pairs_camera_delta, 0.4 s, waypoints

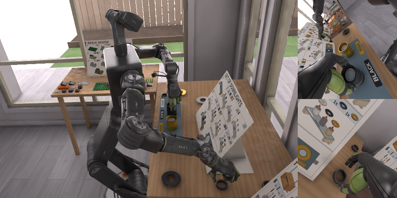R 321 345 1079, 8 85 52, 100 -8 -2, 58, tips 15 10 124, 24 83 125, 6 83 125, -10 40 66, -21 39 60. L 136 38 1466, 9 84 54, -6 -54 84, 54, tips 15 -11 124, 24 -81 126, 6 -79 126, -10 -40 66, -21 -39 60. Base. Camera 1752, -8 -85 -52

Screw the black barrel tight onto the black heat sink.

R: position x=+0 y=+0 z=+0 rotation rx=+0.0 ry=-0.3 rz=-0.2 grip=+1 thumb thumb_x=+0 thumb_y=+0 thumb_z=+0 index index_x=+0 index_y=+0 index_z=+0 middle middle_x=+0 middle_y=+1 middle_z=+0 ring ring_x=+0 ring_y=+0 ring_z=+0 little little_x=+0 little_y=+0 little_z=+0 | L: position x=-1 y=+0 z=+0 rotation rx=+3.7 ry=+39.5 rz=+25.5 grip=-18 thumb thumb_x=+1 thumb_y=-22 thumb_z=-3 index index_x=-1 index_y=+11 index_z=-1 middle middle_x=+0 middle_y=+9 middle_z=-2 ring ring_x=+0 ring_y=+0 ring_z=-5 little little_x=+1 little_y=-1 little_z=-4 | base forward=+0 left=+0 turn_left=+0.0
